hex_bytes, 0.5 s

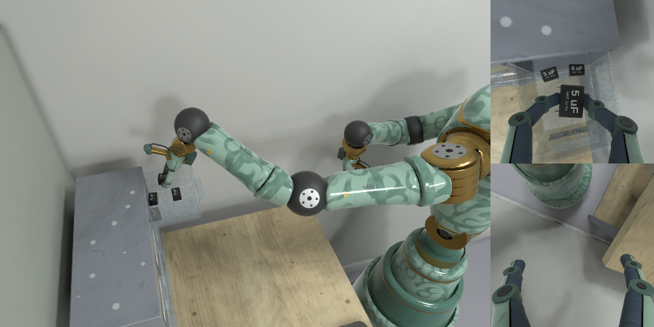R 289 795 727, 2 100 -2, -74 0 -68, 83, tips 0 -50 96, 0 49 97. L -173 607 564, -44 90 6, -5 -10 99, 15, tips 0 12 96, 0 -13 96. Camera 893, 0 71 71, 100 0 0

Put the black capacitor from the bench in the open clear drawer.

8008018008008007FF0008008008008008008007707DA9AF8008007FFFF5800800800800800800
